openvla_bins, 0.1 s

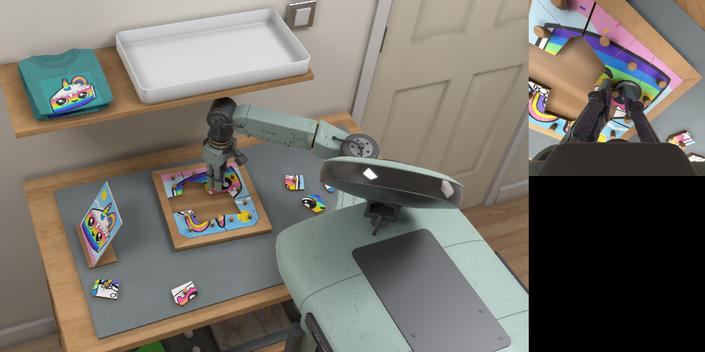R -130 13 1967, -9 70 71, 58 -54 61, 19. Base. Camera 1463, 9 -70 -71

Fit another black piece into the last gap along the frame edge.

130 123 123 128 129 129 41 128 128 128
